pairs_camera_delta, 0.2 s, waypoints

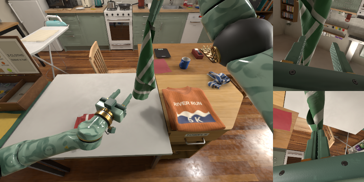R 58 -272 409, -23 44 87, -77 46 -44, 1. L -56 15 494, 44 -58 69, -90 -33 29, 51. Base. Head 0 46. Camera 1397, 0 -70 -72

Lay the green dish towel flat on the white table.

R: position x=+3 y=+1 z=-1 rotation rx=+1.0 ry=-1.7 rz=-5.3 grip=-1 | L: position x=-2 y=+1 z=+0 rotation rx=+0.0 ry=+1.0 rz=+1.1 | base forward=+0 left=+0 turn_left=+0.0
